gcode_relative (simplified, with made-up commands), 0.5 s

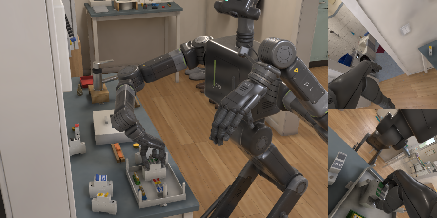R 378 -9 70, 4 20 -98, -97 26 1, 26, tips 15 19 124, 15 73 125, 6 45 63, -10 43 56, -22 42 51. L 410 445 446, 0 0 -100, -100 0 0, 96, tips 15 12 123, 21 -106 124, 4 -106 125, -13 -107 122, -28 -104 102. Base. Camera 1054 1177 991, -46 -76 -45, -86 51 1

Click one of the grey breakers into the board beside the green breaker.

T1 G91 G1 X-0.1 Y-0.8 Z6.2 A0.0 B0.0 C0.0 S32.0
T1 M100 (thumb) -1.9 -22.9 3.0
T1 M100 (index) -2.4 23.1 3.5
